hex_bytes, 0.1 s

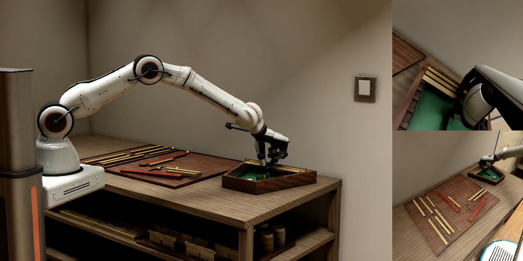R 296 546 2179, 12 99 11, 67 -17 73, 0, tips 25 51 155, 26 81 157, 9 64 89, -14 60 80, -31 59 73. Base. Camera 1414, 0 18 98, 100 0 0

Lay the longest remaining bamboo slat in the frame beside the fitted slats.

800802809800800800FFD800800800800800800800800800800800800800800800800800800
